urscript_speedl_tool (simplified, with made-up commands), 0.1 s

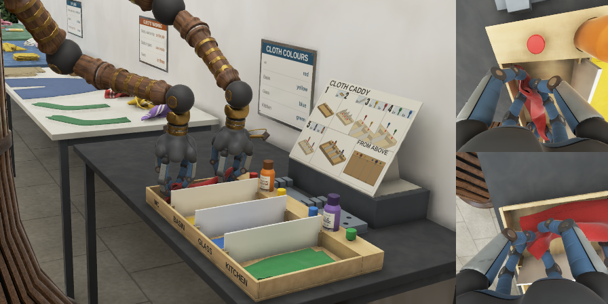R -143 638 1739, -7 99 13, 90 12 -41, 0, tips 0 -3 174, 30 0 179, 0 16 178, -30 0 179. L 23 638 1829, -8 99 13, 91 12 -39, 0, tips 0 4 175, 30 0 179, 0 -14 178, -30 0 179. Base. Camera 1521, 1 29 96, 100 -3 0

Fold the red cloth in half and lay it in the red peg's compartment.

right: speedl(in_tool([-0.008, 0.015, 0.010, -0.09, -0.04, 0.05]), a=5)
right: rq_move(255)
right: set_thumb([0.000, 0.000, 0.000])
right: set_index([0.000, 0.000, 0.000])
right: set_middle([0.000, 0.000, 0.000])
right: set_ring([0.000, 0.000, 0.000])
left: speedl(in_tool([-0.010, 0.016, 0.012, -0.08, -0.06, 0.00]), a=5)
left: rq_move(255)
left: set_thumb([0.000, 0.000, 0.000])
left: set_index([0.000, 0.000, 0.000])
left: set_middle([0.000, 0.000, 0.000])
left: set_ring([0.000, 0.000, 0.000])
set_base([0.000, 0.000, 0.00])
